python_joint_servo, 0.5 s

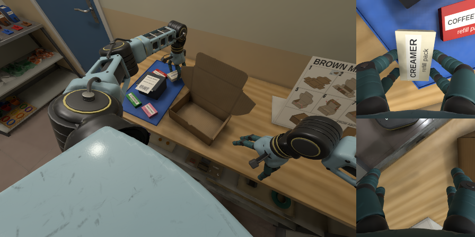R joints 88 30 -97 115 84 -76 9, 384 -20 959, 3 13 -99, 24 96 13, 112, tips 18 -66 131, 19 66 131, -19 66 131, -19 -66 131. L joints 65 57 -63 54 -104 86 75, 530 514 919, 0 0 -100, 16 99 0, 49, tips 19 32 131, 19 -34 131, -19 -34 131, -19 31 131. Torso joints 741. Base. Head 47 57. Camera 103 54 1427, 37 39 -84, 73 -69 0
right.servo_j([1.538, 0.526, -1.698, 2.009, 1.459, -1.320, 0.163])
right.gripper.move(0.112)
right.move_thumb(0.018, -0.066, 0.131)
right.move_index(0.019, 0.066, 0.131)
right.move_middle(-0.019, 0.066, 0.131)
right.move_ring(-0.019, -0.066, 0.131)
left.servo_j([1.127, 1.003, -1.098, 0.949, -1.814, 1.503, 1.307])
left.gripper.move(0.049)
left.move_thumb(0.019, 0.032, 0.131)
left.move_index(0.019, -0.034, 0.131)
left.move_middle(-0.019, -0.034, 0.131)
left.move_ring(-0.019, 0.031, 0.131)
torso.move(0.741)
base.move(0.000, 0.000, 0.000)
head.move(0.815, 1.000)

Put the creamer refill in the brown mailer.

right.servo_j([1.537, 0.527, -1.699, 2.011, 1.457, -1.318, 0.164])
right.gripper.move(0.111)
left.servo_j([1.088, 1.388, -1.107, 1.552, -1.655, 1.554, 1.567])
left.gripper.move(0.035)
left.move_thumb(0.019, 0.024, 0.130)
left.move_index(0.019, -0.020, 0.129)
left.move_middle(-0.019, -0.021, 0.129)
left.move_ring(-0.019, 0.020, 0.129)
